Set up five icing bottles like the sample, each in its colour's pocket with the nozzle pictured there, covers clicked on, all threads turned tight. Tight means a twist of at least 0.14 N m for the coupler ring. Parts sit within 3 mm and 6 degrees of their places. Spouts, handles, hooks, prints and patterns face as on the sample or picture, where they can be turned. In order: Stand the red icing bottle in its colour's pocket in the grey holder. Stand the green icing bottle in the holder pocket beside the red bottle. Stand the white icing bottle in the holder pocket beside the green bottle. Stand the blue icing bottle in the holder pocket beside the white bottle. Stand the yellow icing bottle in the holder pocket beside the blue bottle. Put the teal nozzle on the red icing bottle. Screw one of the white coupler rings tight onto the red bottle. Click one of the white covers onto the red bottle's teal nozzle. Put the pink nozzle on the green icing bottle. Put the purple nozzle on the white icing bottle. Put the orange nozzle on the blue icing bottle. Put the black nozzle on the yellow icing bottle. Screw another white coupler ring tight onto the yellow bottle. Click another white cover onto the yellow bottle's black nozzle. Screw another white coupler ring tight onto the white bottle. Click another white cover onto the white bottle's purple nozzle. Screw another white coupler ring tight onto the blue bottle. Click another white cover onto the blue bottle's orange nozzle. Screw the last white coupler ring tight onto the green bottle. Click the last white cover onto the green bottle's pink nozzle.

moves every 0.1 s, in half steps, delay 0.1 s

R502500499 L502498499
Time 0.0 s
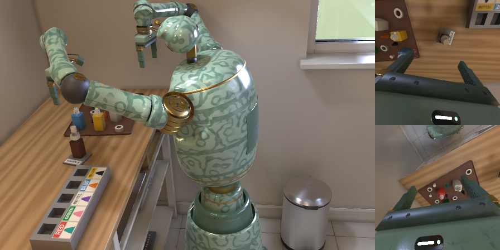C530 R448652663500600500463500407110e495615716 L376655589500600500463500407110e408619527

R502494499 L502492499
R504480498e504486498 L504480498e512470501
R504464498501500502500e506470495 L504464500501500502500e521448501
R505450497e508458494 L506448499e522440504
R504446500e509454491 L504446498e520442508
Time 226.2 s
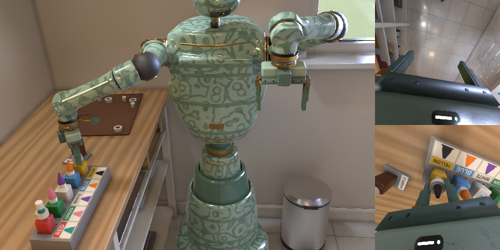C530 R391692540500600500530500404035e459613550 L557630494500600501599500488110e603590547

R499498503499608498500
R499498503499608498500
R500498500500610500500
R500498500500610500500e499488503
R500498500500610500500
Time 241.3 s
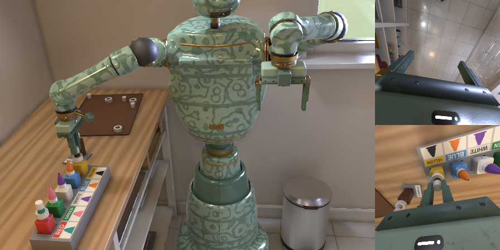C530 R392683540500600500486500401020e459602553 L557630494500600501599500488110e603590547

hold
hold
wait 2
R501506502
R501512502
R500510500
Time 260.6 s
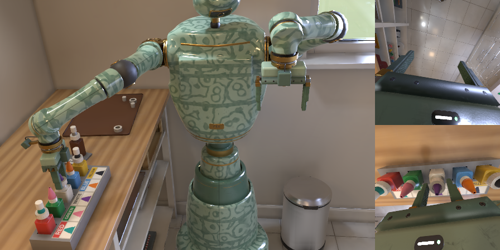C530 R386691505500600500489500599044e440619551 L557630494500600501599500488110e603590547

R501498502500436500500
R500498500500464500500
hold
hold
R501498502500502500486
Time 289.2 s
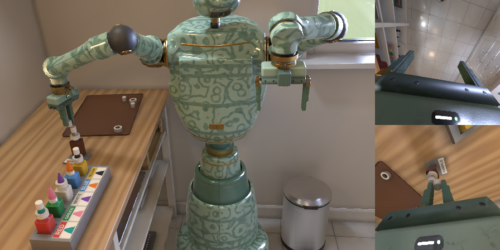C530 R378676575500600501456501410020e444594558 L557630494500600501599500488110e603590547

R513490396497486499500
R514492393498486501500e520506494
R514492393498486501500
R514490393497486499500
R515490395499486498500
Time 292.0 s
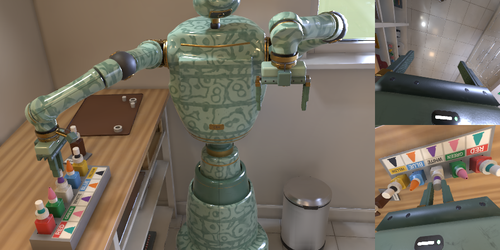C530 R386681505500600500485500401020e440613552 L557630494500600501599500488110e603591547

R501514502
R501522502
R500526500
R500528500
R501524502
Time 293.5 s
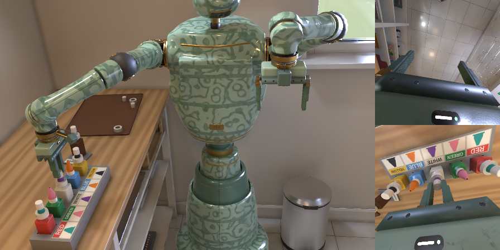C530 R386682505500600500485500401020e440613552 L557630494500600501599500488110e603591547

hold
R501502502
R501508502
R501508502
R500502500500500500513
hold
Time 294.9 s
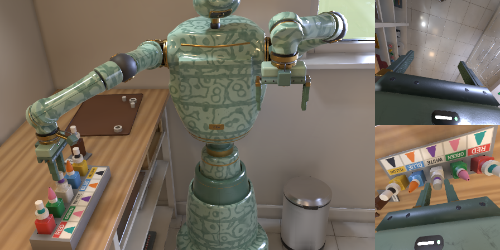C530 R386683505500600500485500401033e440614552 L557630494500600501599500488110e603591547

R498456522
R492452540500498500500e514450510
R489466560500496500500
R486488577500496500500
R481504593500496500500
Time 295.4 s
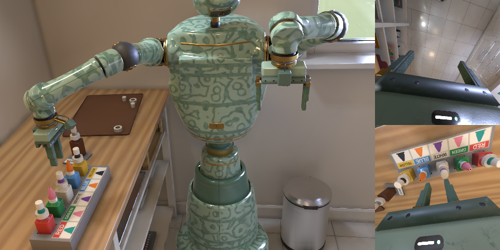C530 R385673513500600500487500401033e444604554 L557630494500600501599500488110e603590547

R478508604501496502500
R479508610503496501500e509476509
R478508613502496499500
R479508610502494499500
R478506609501494502519
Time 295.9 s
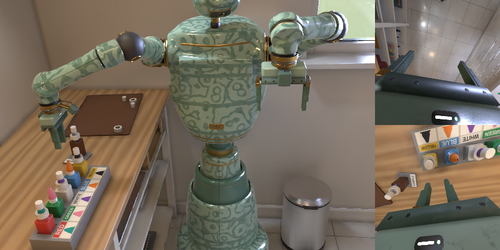C530 R379675544500600499491499400033e447597556 L557630494500600501599500488110e603590547

R477508611501496502500
R477508611502496499500e466488513
R477508611502496499500e457486518
R477508611503496501500
R479508610501496502500
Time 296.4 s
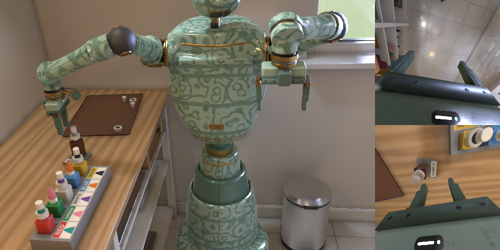C530 R374677571500600499495499400052e440594559 L557630494500600501599500488110e603590547

R479508610501496502500
R477508611502496499500
R476508610502494499500
R480510609
R486510611501496502500e435504540
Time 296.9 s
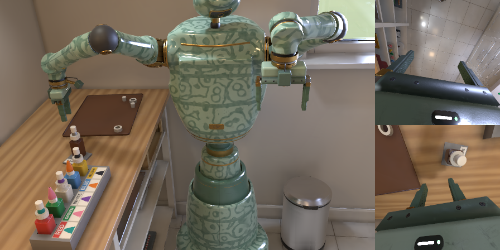C530 R368680604501600499500499400052e421595568 L557630494500600501599500488110e603590547

R493510612501494502500e436502547
R500512613e439506548
R510514610502496499500e443508550
R520514607502494499500e446510553
R530514606501494502500e451512553
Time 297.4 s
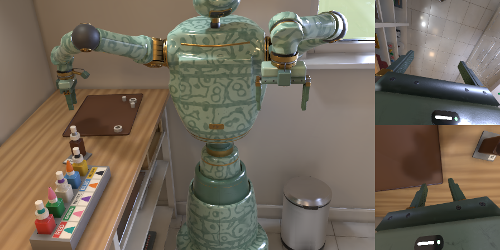C530 R369683631500600499504499400052e407595579 L557630494500600501599500488110e603590547

R538516604501494502500
R546518600
R554520594502496499500
R562520589502494499500
R569520586503494501500
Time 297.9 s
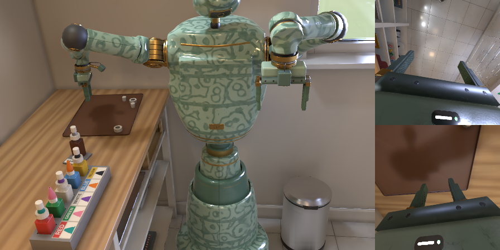C530 R380688659500600499509499400052e394600596 L557630494500600501599500488110e603590547

R574520581501496502500
R577522579500496500500
R579522578502494499500
R579522578
R577520575500496500500
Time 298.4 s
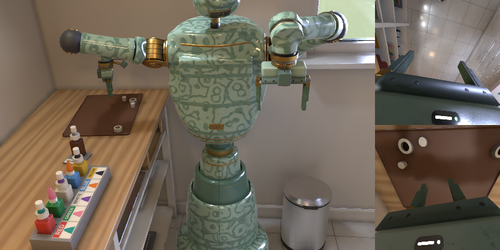C530 R401694681500600500514500401052e384610616 L557630494500600501599500488110e603590547

R574520572500496500500
R561524561502496499500
R546528546
R526530525
R509528509
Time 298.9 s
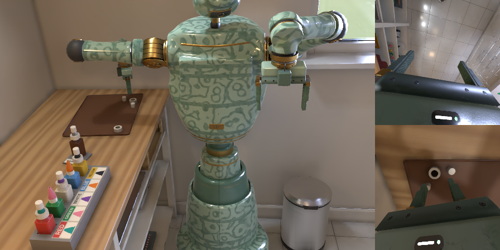C530 R419700698500600500518500402052e382626638 L557630494500600501599500488110e603590547

R504518503
R501506502
R500502500
R500500500
hold
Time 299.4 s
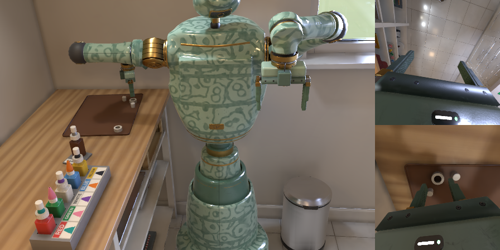C530 R420704699500600500517500402052e383629640 L557630494500600501599500488110e603590547

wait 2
R500512500
R499524498
R499536498
R500542500
R500536500
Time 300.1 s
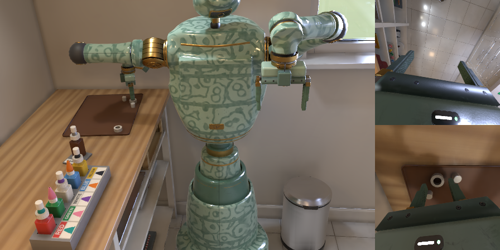C530 R420709699500600500517500402052e383630641 L557630494500600501599500488110e603590547

R500522500
R500510500
hold
hold
R500500500500500500478
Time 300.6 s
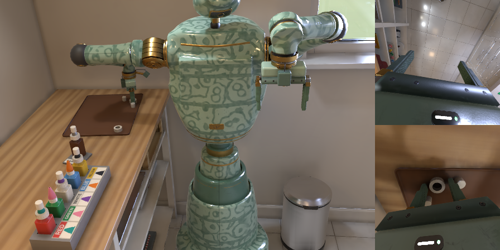C530 R420715699500600500517500402052e383632642 L557630494500600501599500488110e603590547

hold
hold
hold
hold
R501500502500500500494
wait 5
R498502501
hold
hold
hold
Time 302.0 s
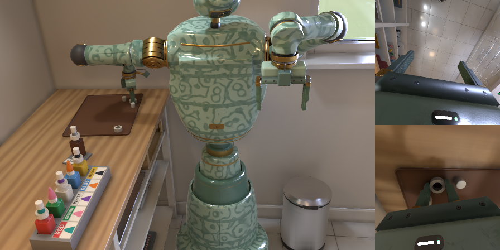C530 R420715699501600500517500402035e383632643 L557630494500600501599500488110e603590547

R500488500
R496470497500498500500
R486450487500494500500
R472438472500488500500
R454444454500480500500
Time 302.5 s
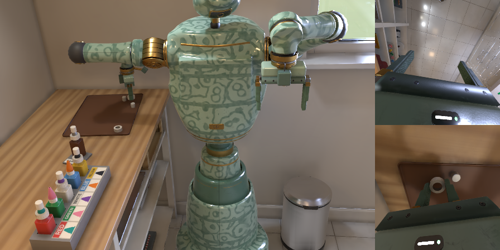C530 R418707697500600500521500402035e382628639 L557630494500600501599500488110e603590547

R438460438498474501500
R427470430498472501500
R424474427500470500500
R425474426500468500500
R424474424500468500500
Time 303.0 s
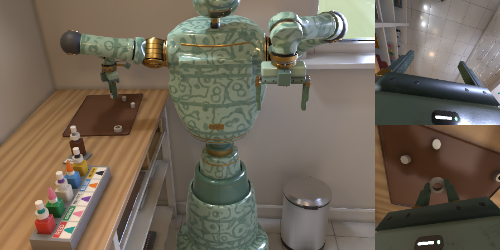C530 R399697679500600501545500411035e384611618 L557630494500600501599500488110e603590547

R424474424498468501500
R428474423498468501500
R434474417498468501500
R440474412500468500500
R446474406500466500500
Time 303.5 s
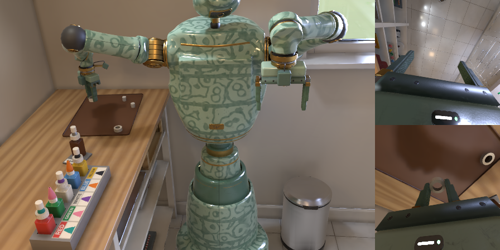C530 R378689655500600501572500430035e395600593 L557630494500600501599500488110e603590547

R456476403498464501500
R466478400498464501500
R476478398498466501500
R486478395499466498500
R494480393499466498500
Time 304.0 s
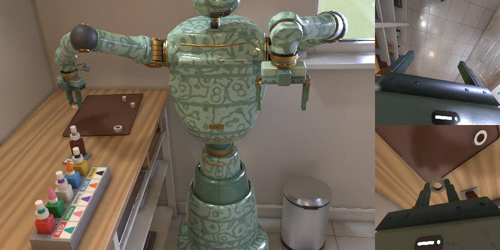C530 R369684630500600500589500455035e406596580 L557630494500600501599500488110e603590547

R504482392498466501500
R512484392498466501500e568486458
R519486393500468500500e569486464
R522486396499470498500
R524486395497470499500
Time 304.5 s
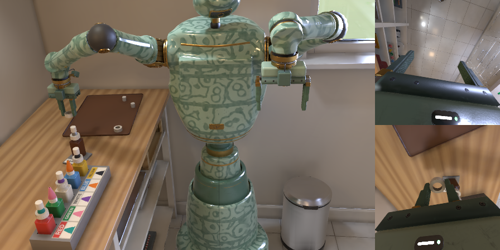C530 R371680601500600501599500485035e425593566 L557630494500600501599500488110e603590547

R527486396498468501500
R526486394500468500500
R526486394499470498500
R527488396497470499500
R525488397498470501500
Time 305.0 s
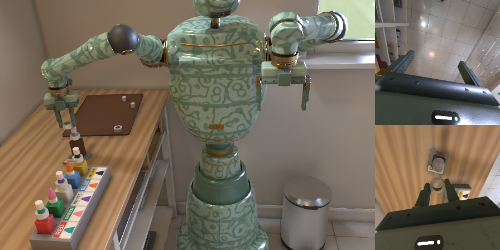C530 R378676571500600501599500514035e442593559 L557630494500600501599500488110e603590547

R525486397500468500500e533500494
R526486394499468498500
R526486394497470499500
R525486397497470499500
R524488404497472499500
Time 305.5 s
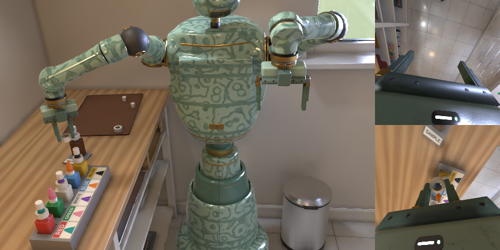C530 R384673542500600501590500543035e452595557 L557630494500600501599500488110e603590547

R522492416498476501500
R515502434498480501500
R511514452499486498500
R506522472499492498500
R502524490498496501500
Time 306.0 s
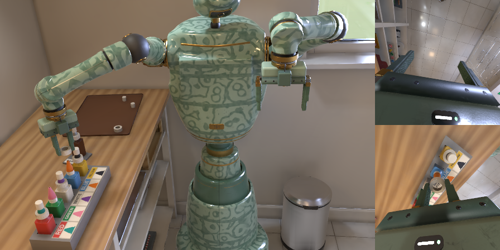C530 R389674523501600501581499559035e452600554 L557630494500600501599500488110e603590547

R500516500
R501506502
hold
hold
hold
hold
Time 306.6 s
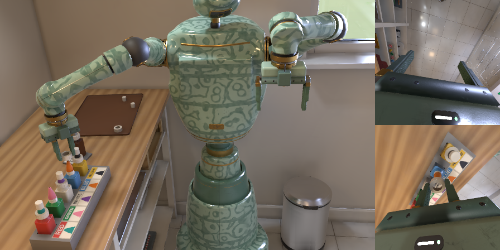C530 R389677522500600500580500560035e452602553 L557630494500600501599500488110e603590547

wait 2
R501508502e493500499
R501520502
R501530502
R500534500
R500536500
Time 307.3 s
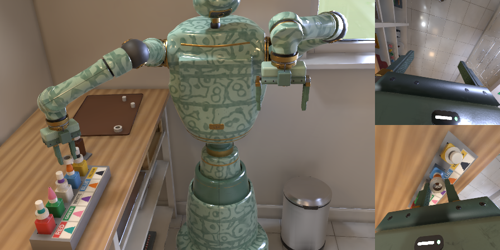C530 R389682523500600500580500560035e451604553 L557630494500600501599500488110e603590547

R499534503
R501526502
R500518500
R500510500
R501506502500506500500
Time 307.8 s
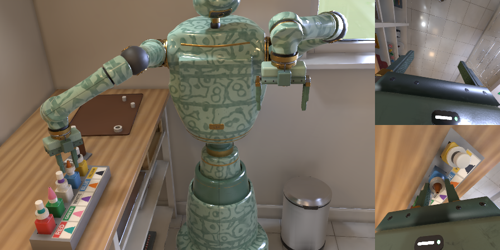C530 R389689523500600500580500560035e451608551 L557630494500600501599500488110e603590547

R501504502500532500500
R501504502499564498500
R500506500499588498500e497500499
R500506500501604497500
R499506503501610497500
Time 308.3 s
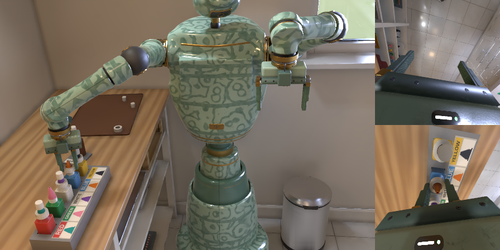C530 R389689522500600500599500512035e451609551 L557630494500600501599500488110e603590547

R499504503501610497500
R501506502501612497500e500502500
R501506502501612497500
R499506503501610497500
R499506503501610497500e498500501
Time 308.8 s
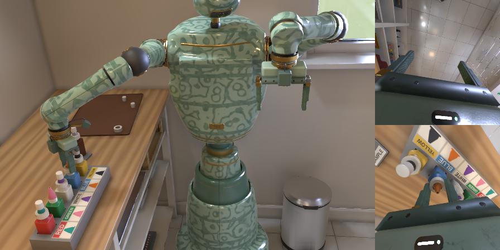C530 R389689523500600500561500421035e451610551 L557630494500600501599500488110e603590547

R501506502499612498500
R501506502499612498500
R499506503499612498500
R499506503499612498500e498498501
R501506502501610497500
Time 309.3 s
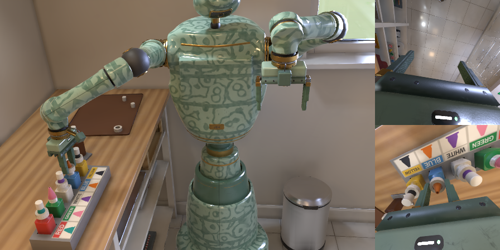C530 R389690523500600500463500407035e451610551 L557630494500600501599500488110e603591547

R501506502501610497500
R501506502499610498500
R502506504500612500500
R502506504501612497500e503500501
R501506502501606497500
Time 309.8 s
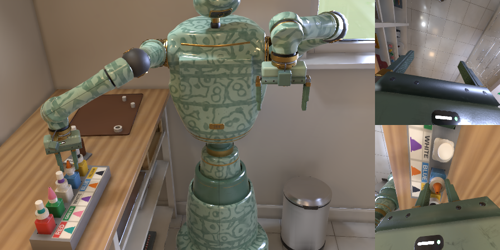C530 R389690523499600500401499485035e452610551 L557630494500600501599500488110e603590547

R501506502501584497500
R501504502502556499510
R501504502502528499509
R501504502
R501500502499502498500
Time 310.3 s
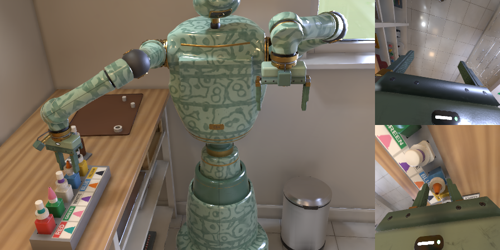C530 R389691523500600501408500539044e451611551 L557630494500600501599500488110e603591547

hold
hold
hold
R500498500498466501500e501494502
R501498502498428501500
R501498502501406502500
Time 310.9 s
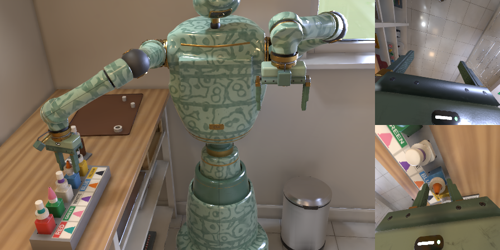C530 R389690523500600500403500523044e451610551 L557630494500600501599500488110e603590547

R500498500501396502500e498496501
R500500500500392500500
R498500501498390501500
R498500501498390501500
R501498502500392500500e498498501
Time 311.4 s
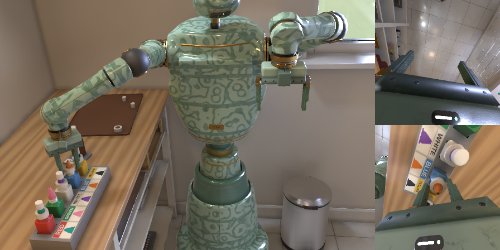C530 R389691523500600500421500438044e451610551 L557630494500600501599500488110e603591547

R500498500500392500500
R500498500499390503500
R499500503499390503500e503496501
R501500502500390500500
R500498500500390500500
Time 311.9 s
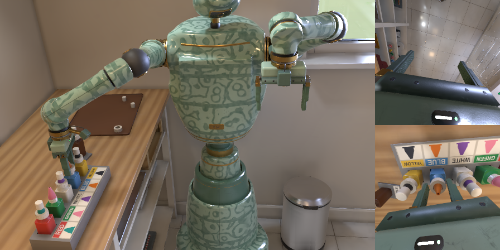C530 R389690523500600500522500403044e451610551 L557630494500600501599500488110e603591547

R500498500500390500500e498498501
R501500502499390503500
R501500502499392503500
R501500502500392500500e496494502
R500498500500390500500
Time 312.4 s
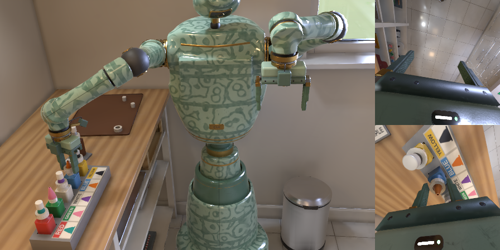C530 R389691523500600500592500460044e451610551 L557630494500600501599500488110e603590547

R500498500500390500500
R501500502499390503500
R501500502499390503500e502496499
R501498502500392500500
R499498503500390500500
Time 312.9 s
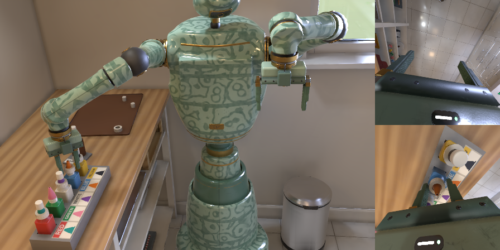C530 R389691523500600500581500559044e451609551 L557630494500600501599500488110e603590547

R499500503499390503500
R501500502499390503500e500494500
R500498500500394500500
R498498501500414500500
R499500503498438501500
